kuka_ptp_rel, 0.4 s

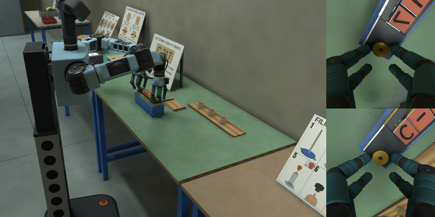R joints 104 0 -113 73 111 -73 12, 484 46 103, 0 0 -100, 59 81 0, 30, tips 18 -23 131, 19 23 131, -19 23 131, -19 -23 131. L joints 80 66 -84 118 85 -90 95, 418 256 102, 0 0 -100, -73 -69 0, 30, tips 19 23 131, 19 -23 131, -19 -23 131, -19 23 131. Torso joints 710. Base. Camera 57 -1567 826, 24 87 -42, 96 -27 0

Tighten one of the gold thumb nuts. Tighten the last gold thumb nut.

R: PTP_REL {A1 -2.87, A2 -2.14, A3 3.39, A4 -3.37, A5 -3.21, A6 -2.58, A7 -45.19}
R: GRIP(29.7)
L: PTP_REL {A1 -0.62, A2 -2.03, A3 0.51, A4 0.73, A5 -0.47, A6 -0.40, A7 47.53}
L: GRIP(29.9)
